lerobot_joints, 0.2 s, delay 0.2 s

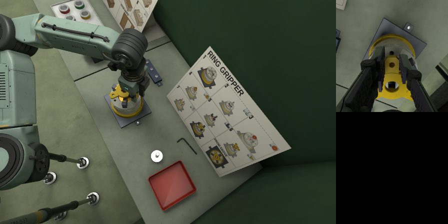R joints -75 110 67 113 -118 -102 9, 613 90 165, 0 0 -100, -81 -59 0, 21. Torso joints 612. Base. Camera 537 -190 760, 24 27 -93, 90 -42 11
{"j1.pos": -75.1, "j2.pos": 110.2, "j3.pos": 66.6, "j4.pos": 112.5, "j5.pos": -118.0, "j6.pos": -102.1, "j7.pos": 9.2, "grip.pos": 18, "t1.pos": 612.5, "forward.pos": 0.0, "left.pos": 0.0, "turn_left.pos": 0.0}

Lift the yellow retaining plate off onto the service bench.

{"j1.pos": -65.2, "j2.pos": 113.3, "j3.pos": 69.6, "j4.pos": 107.9, "j5.pos": -118.8, "j6.pos": -100.5, "j7.pos": 4.3, "grip.pos": 0, "t1.pos": 612.4, "forward.pos": -0.1, "left.pos": 0.1, "turn_left.pos": 0.0}
